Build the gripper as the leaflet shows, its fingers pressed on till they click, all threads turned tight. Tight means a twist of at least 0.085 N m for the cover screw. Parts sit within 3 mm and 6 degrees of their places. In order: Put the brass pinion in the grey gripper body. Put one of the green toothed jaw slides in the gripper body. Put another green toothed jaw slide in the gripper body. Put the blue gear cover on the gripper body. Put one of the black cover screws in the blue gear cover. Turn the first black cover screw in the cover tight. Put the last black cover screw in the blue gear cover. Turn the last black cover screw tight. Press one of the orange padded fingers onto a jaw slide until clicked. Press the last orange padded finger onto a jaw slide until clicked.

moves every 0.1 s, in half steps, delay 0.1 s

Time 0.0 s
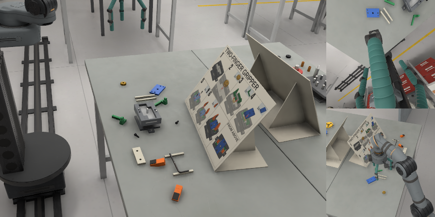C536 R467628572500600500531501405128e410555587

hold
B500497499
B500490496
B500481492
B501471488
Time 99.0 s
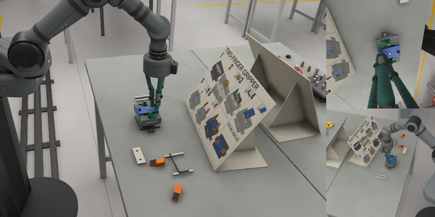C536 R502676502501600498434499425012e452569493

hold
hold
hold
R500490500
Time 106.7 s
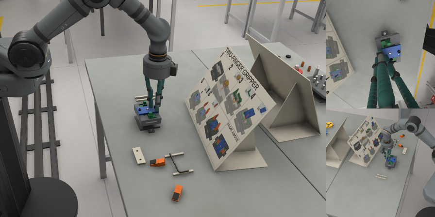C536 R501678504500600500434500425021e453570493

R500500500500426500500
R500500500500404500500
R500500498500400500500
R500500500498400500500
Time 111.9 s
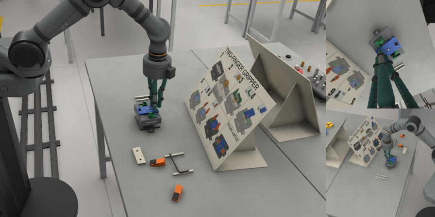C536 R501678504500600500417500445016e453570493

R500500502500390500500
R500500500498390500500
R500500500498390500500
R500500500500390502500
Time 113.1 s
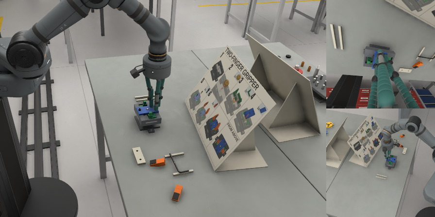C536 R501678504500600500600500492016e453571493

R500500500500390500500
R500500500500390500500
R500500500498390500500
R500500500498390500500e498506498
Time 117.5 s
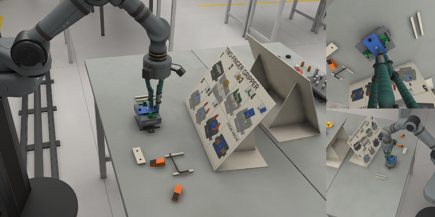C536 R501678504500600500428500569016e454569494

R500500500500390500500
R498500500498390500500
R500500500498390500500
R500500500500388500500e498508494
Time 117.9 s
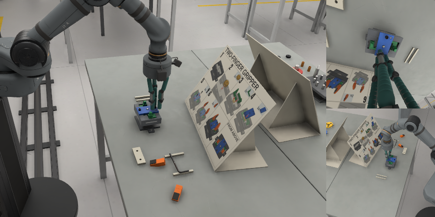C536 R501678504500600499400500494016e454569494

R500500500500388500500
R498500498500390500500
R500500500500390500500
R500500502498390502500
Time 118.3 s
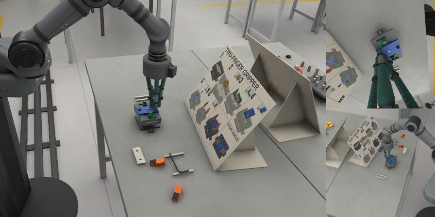C536 R501678504500600500429500429016e453570493

R500500502498388502500
R500500500500390500500
R500502498500390500500
R500500498500390500500
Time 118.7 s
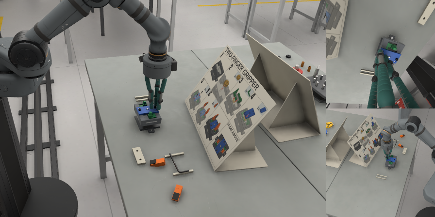C536 R501678504500600500505500400016e453570493

R500500500500390500500
R500500502498390500500
R500500502498390500500e498508498
R500500500500388500500
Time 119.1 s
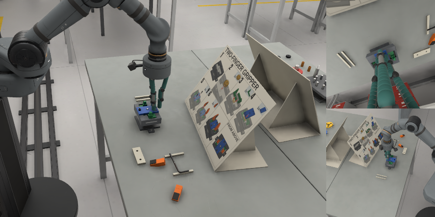C536 R501678504500600500576500436016e453571493

R500500498500388500500
R500500500498390500500
R500500502498390500500
R500500500498390502500
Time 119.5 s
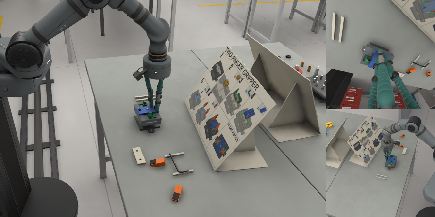C536 R501678504500600500597500524016e453571493

R500500498498390500500
R500500500500390500500
R498500500500390500500
R500500500498392500500
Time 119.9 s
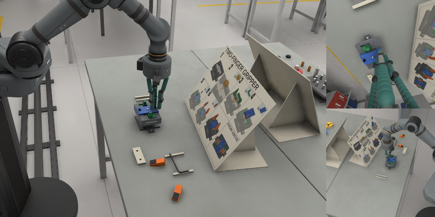C536 R501678504500600500558500582016e453571493

R500500500498426500500
R500500500500470500500
hold
hold
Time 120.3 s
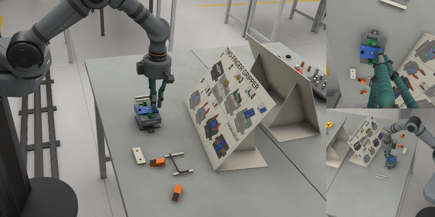C536 R501678504500600500527500596016e453571493

R502500500500546500484e498504498
R502500502500592500500
R500500500500610500500
R500500500502612500500
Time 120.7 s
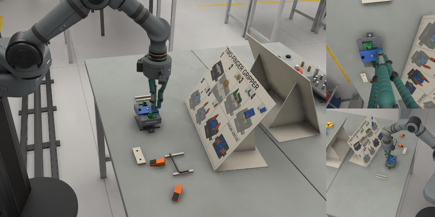C536 R501678504500600500573500568010e453571493

R502500500502610500500
R502500500502610500500
R502500500500612500500
R502500500500612500500e498504498
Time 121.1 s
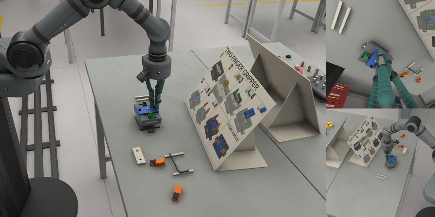C536 R501678504500600500600500493009e453570493

R502498500500612500500
R502498500502610498500
R502498500502610498500
R502498500502610500500
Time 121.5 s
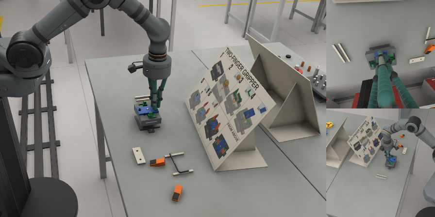C536 R501678504500600500553500415009e453571493

R502498500502612500500
R502498500500610500500
R502498500500612498500
R502498500500610498500
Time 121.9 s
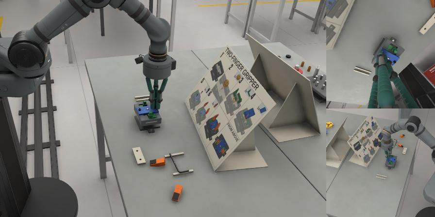C536 R501678504500600500484500401009e454570494

R502498500502610498500e496500496
R502498500502612500500
R502498500500612500500
R502498500500612500500
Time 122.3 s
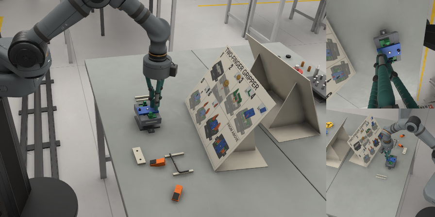C536 R501678504499600500416499445009e454570494

R502498500500610498500
R500498500500608498500
R500498500500610498500
R502498500500612500500e498500498
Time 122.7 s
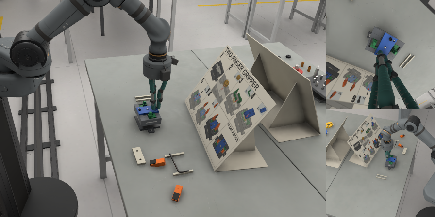C536 R501678504500600500406500535009e454569494

R502498500500610500500
R502498500502610498500
R502498500502610498500
R502498500500602500500
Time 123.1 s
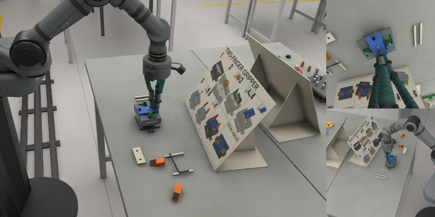C536 R501678504500600500453500588009e454569494

R502498500500564500500
R502498500500518500510
R502498500500458500507
R500498500500412500500
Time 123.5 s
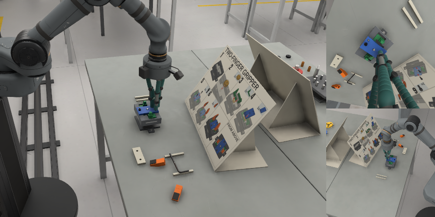C536 R501678504500600500467500594014e454569494

R498500500498392500500
R498500500498390500500
R500500500500388500500e496508494
R500502500500388500500
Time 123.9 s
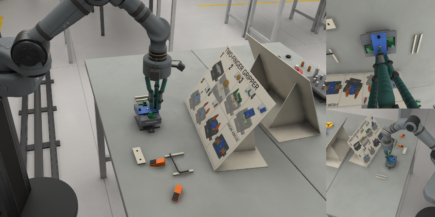C536 R501678504500600500408500540016e454569494

R498502498500390500500
R500500502500390500500
R500500502500390500500
R500500500500388500500
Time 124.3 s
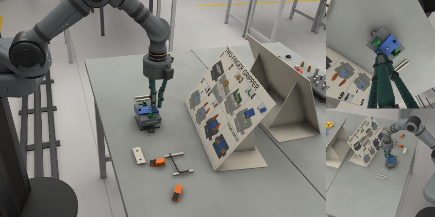C536 R501678504500600500409500459016e453570494

R500500498498390500500
R500500500498390500500
R500500500498388502500
R500500500500390502500
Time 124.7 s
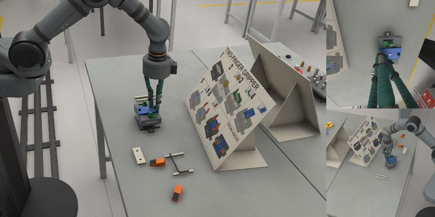C536 R501678504500600500468500405016e454570494

R500500500500390500500
R500500498500390500500
R500500500500390500500
R500500500498388500500e496506496
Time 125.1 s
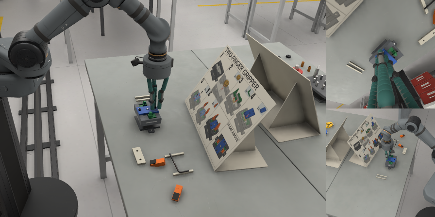C536 R501678504500600500547500412016e453570493

R500500500498388500500
R500500500500390500500
R500500500500390500500
R500500500498390500500
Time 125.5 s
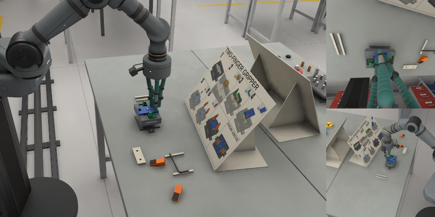C536 R501678504500600500597500476016e453571493

R500500500498388500500
R500500502498390500500
R500500500500388500500
R500500500500388502500
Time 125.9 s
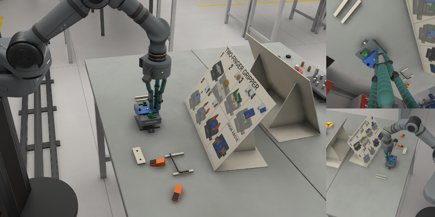C536 R501678504500600500577500564016e453571493

R500500498498390500500
R500500500498398500500
R500500500500436500500
R500500500500476500500
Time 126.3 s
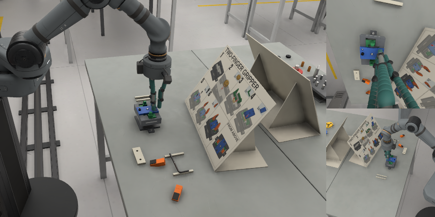C536 R501678504500600500529500596016e453571493

R500500500
hold
hold
hold
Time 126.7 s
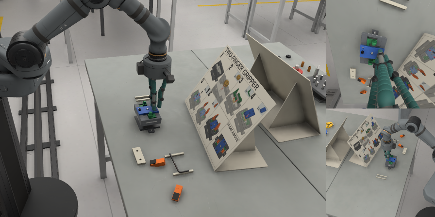C536 R501678504500600500527500596016e453571493

R500500500500546500484e496506496
R500500500500592500500
R500500498502610500500
R502500500502610500500
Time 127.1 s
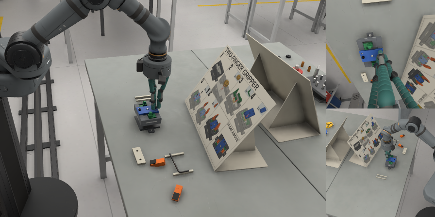C536 R501678504500600500573500569010e453571493

R502500500500612500500
R502500500500612500500
R502500500500610500500
R500500500502610500500
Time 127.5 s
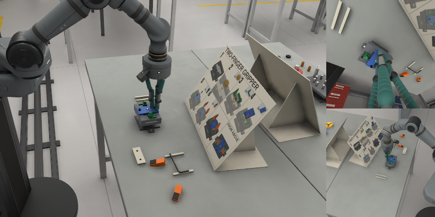C536 R501678504500600500598500482009e453571493

R500500500502610498500
R502500500500610498500
R502500500500612500500e498506498
R502498500502610500500
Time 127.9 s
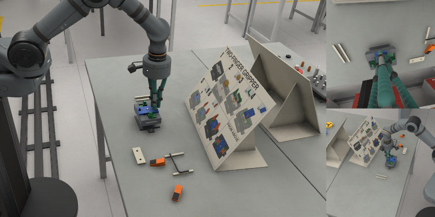C536 R501678504500600499562500421009e453571493

R502498500502610498500
R502498500502612498500
R502498500500610500500
R502498500502612500500
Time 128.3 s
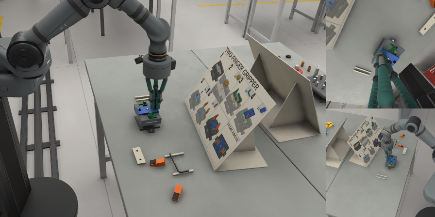C536 R501678504500600500484500401009e453571493

R502498500502612498500
R502498500500610498500
R502498500500610500500
R502498500500612500500
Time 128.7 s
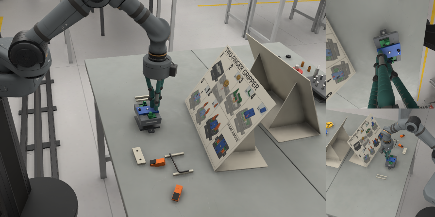C536 R501678504499600500416499445009e454570494

R502498500500610498500
R502498500500608498500e496500498
R502498500500610498500
R502498500502610500500
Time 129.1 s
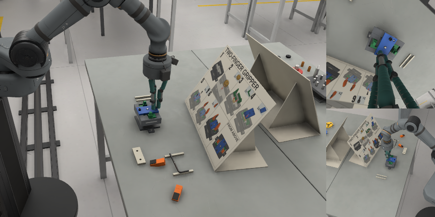C536 R501678504500600500403500525009e454570494

R502498500502610500500
R502498500500610500500
R502498500500612500500
R502498500500604500500
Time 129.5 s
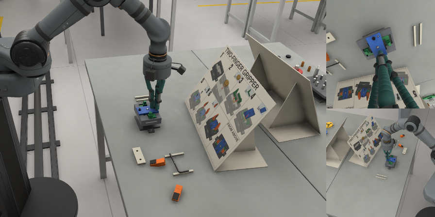C536 R501678504499600500453499588009e454569494

R502498500500564498500
R502498500500516498510
R502498500500458500507
R502498500498412500500
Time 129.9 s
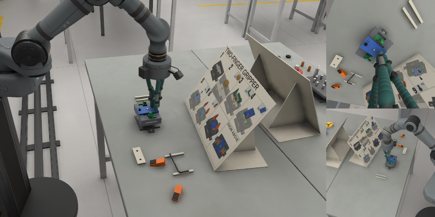C536 R501678504500600500458500591015e454569494

R498500500498392500500e496506496
R498500500500388500500
R498500498500388500500
R500502500500390500500
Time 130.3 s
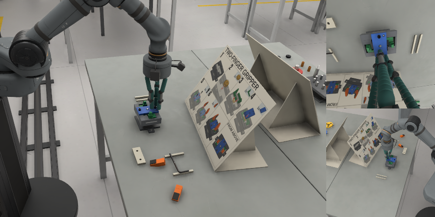C536 R501678503500600500405500531016e454569494

R500502502500390500500
R500500500498390500500
R498500500498388500500
R500500500500388502500
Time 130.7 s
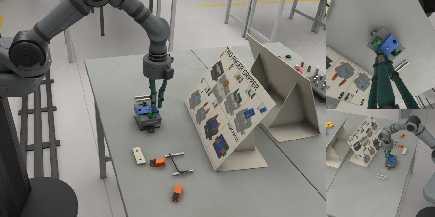C536 R501678504500600500408500460016e454570494

R500500500500390502500
R500500500500390500500
R500500500500388500500e496504496
R500500500498390500500
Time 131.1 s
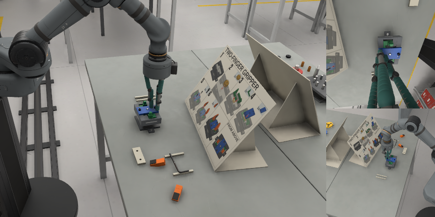C536 R501678504500600500478500402016e453570493

R500500500498390500500
R500500500500390500500
R500500500500390500500
R500500500500388500500
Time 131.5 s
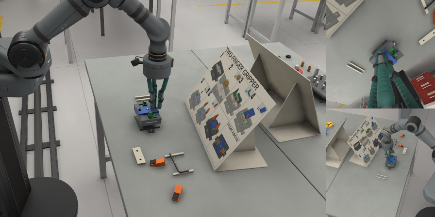C536 R501678504501600500557500418016e453570493

R500500500498388500500
R500500500498390500500
R500500500498390502500
R500500500500390502500e498508494
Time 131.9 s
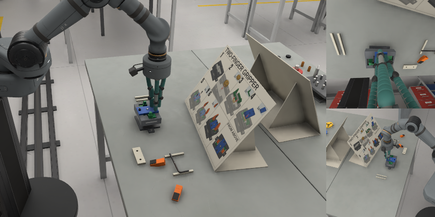C536 R501678504500600500597500476016e453570493

R500500500500388500500
R500500498500390500500
R500500500498390500500
R500500502498390500500
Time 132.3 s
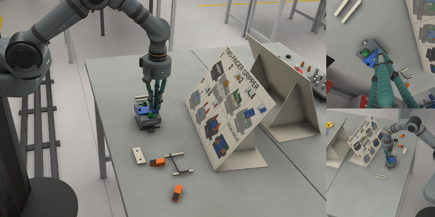C536 R501678504500600500577500564016e453571493

R500500500500390500500
R500500498500396500500
R500500500500436500500
R500500502500476500500
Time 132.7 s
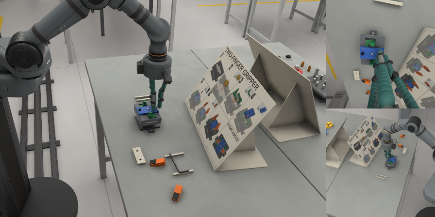C536 R501678504500600500529500596016e453571493

hold
hold
R500500498500546500484
R500500500500592500500
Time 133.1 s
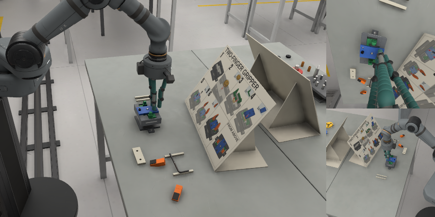C536 R501678504500600500539500592016e453571493

R500500500500610500500
R500500500500610500500e498504498
R502500500500612500500
R502500500502610500500
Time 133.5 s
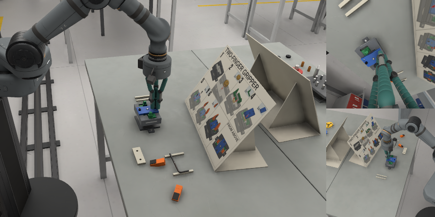C536 R501678504500600500594500533008e453571493

R502500500502612500500
R502500500500612500500
R502498500500610500500
R502498500500604498500
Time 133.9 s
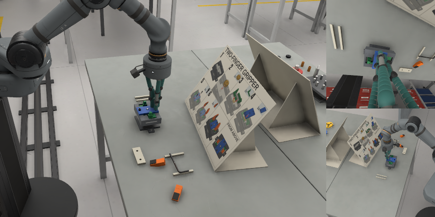C536 R501678504499600500583500444007e454571493

R502498500502580498500
R502498500502552498500
R502498500500540500500
R502498500500536500500
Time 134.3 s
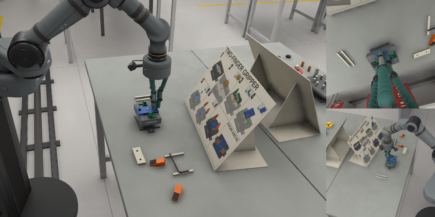C536 R501678504500600500554500416007e453570493

R502498500500536500500
R502498500500542498500e496506496
R502498500500566498500
R502498500502594498500
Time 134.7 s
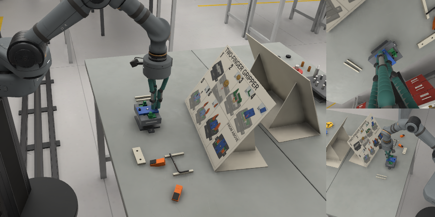C536 R501678504500600499523500403007e453571493

R502498500502608500500
R502498500502610500500
R502498500500610498500
R502498500500610498500
